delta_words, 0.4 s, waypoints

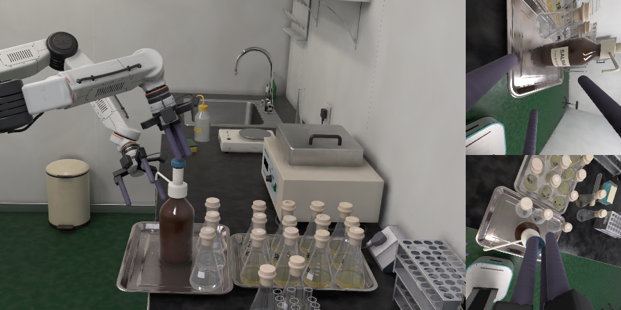R -104 525 1482, 41 90 -11, 87 -43 -23, 16. L -222 728 1674, 42 50 -76, 24 -87 -44, 116. Camera 1643, 2 33 94, 100 -5 0

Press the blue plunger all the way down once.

R right 1 down 23 tipleft 1 open 2 L right 1 down 1 tipaway 0
